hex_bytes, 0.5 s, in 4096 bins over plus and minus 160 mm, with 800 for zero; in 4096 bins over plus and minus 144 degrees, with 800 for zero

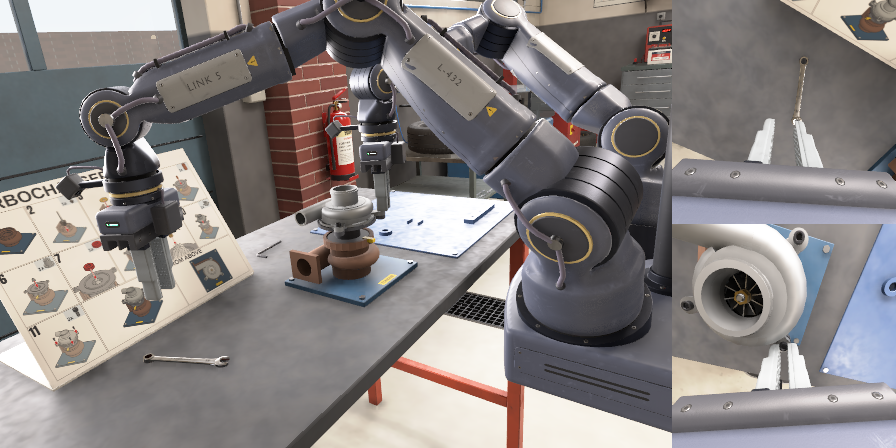R 65 257 868, 0 100 0, 31 0 95, 9. L -263 256 579, 0 100 1, 21 -1 98, 22. Base. Camera 394, -3 32 95, 100 10 0

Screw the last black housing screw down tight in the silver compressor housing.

8018068008007FF7E9DDD800800800800800800CD1800800800
